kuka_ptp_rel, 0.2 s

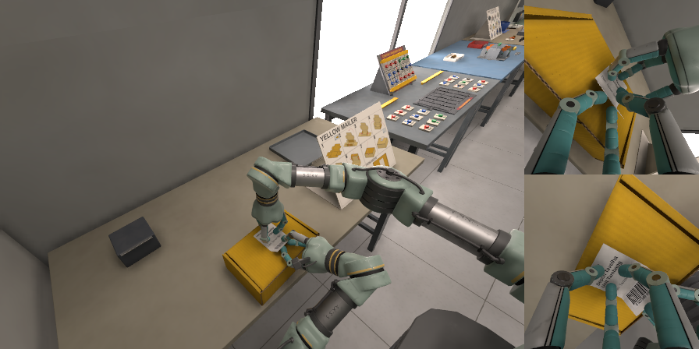R joints 92 5 -84 52 -132 117 4, 623 -36 95, 1 0 -100, -100 -7 -1, 25, tips 0 -21 146, 18 10 147, -18 10 147. L joints 52 -1 -68 112 45 -149 -55, 549 -43 106, 90 11 -42, 42 3 91, 16, tips 0 16 147, 14 -8 147, -14 -8 147. Torso joints 268. Base. Camera 268 243 703, 61 -47 -64, -65 -76 -6

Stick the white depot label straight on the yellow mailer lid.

R: GRIP(30.5)
R: SET_middle({middle_x -0.7, middle_y 1.0, middle_z -0.5})
L: GRIP(16.6)
